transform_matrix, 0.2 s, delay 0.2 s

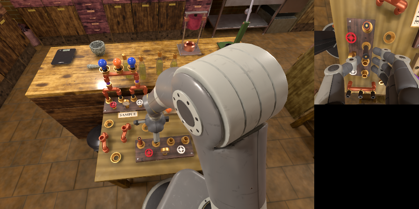R 269 374 185, -2 -1 -100, 78 62 -2, 30, tips 0 -28 176, 30 25 178, 0 26 178, -30 25 178. Base. Head 32 55. Camera 1 195 921, 48 30 -82, 53 -85 0
matrix: -0.620 0.785 -0.017 0.269 0.785 0.620 -0.009 0.374 0.004 -0.019 -1.000 0.185; gripper: 0.030; thumb: 0.000 -0.028 0.176; index: 0.030 0.025 0.178; middle: 0.000 0.026 0.178; ring: -0.030 0.025 0.178
base: 0.000 0.000 0.000
head: 0.563 0.965

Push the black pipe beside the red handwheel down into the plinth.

matrix: -0.620 0.784 -0.017 0.267 0.784 0.620 -0.009 0.374 0.003 -0.019 -1.000 0.183; gripper: 0.006; thumb: 0.000 -0.015 0.175; index: 0.030 0.013 0.178; middle: 0.000 0.014 0.178; ring: -0.030 0.013 0.178
head: 0.561 0.965
